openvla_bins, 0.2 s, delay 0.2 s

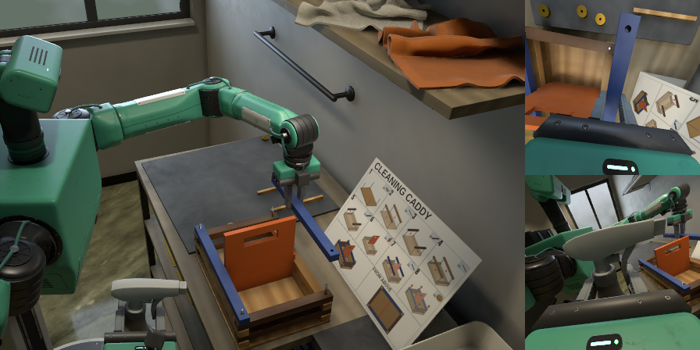R -212 227 902, -18 -56 81, 96 6 26, 51. L 81 68 1349, -3 82 57, 92 -19 33, 23. Base. Camera 1018, 3 -82 -57

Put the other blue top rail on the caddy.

128 128 128 128 128 128 107 125 142 129 128 128 128 0 128 128 128
